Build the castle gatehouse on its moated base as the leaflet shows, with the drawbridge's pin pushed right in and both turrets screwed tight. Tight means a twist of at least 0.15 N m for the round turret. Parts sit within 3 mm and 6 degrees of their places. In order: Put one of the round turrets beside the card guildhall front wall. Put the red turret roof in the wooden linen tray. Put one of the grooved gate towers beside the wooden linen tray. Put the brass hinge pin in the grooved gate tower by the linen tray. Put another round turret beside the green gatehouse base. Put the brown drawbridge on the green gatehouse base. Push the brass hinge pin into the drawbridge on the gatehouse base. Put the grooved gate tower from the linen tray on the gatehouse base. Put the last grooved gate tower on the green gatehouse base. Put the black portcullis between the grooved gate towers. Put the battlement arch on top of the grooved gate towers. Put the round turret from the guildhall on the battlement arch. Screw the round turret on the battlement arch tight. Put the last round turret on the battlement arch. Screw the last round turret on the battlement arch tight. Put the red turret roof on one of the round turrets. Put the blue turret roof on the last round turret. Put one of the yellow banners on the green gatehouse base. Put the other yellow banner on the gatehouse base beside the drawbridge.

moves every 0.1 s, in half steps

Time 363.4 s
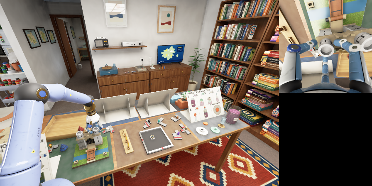C528 R414659408499600500403499525051t500466647i529517647m471517647e403550347

R502502503498386501500
R500504503498386501500
R501504504498386501500
R504504505498386501500
R502504503498386501500
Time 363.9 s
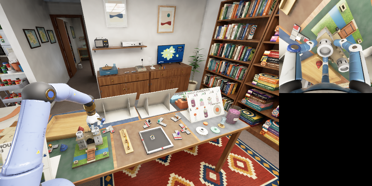C528 R414659408500600499429499429051t500466647i529517647m471517647e411550346

R502504503500388503500
R501504504500412503500
R501502504500454500500
hold
hold
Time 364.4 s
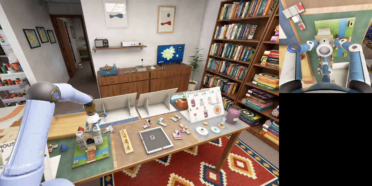C528 R414658408500600500473500404051t500466647i529517647m471517647e415549346

hold
Rt500505500i495497500m505497500
hold
Rt500505500i495497500m505497500
Ri495497500m501500500
Rt500500499i495497500
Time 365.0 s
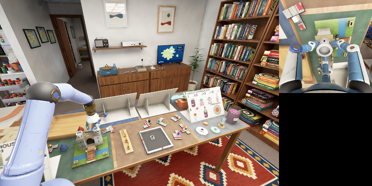C528 R414658408500600500472500404042t500470647i524514647m474515647e415549346

Ri495497500
Ri498499500
Rt500506499i495497498m507496498
Rt500510498i489494495m513493495
Rt500513496i485492492m517491493
R502504503500524500500t500510497i488493494m513492495
R502504503500568500500m513492495
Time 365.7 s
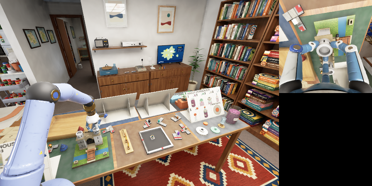C528 R414659408500600500460500408038t500472646i520512646m475515647e415549346

R501502504500602500500
R502502506500612500500t500511497i487493494m515491494
R504502505500614500500t500511496i486492493
R504502505502614499500m515490493
R504502505500614497500
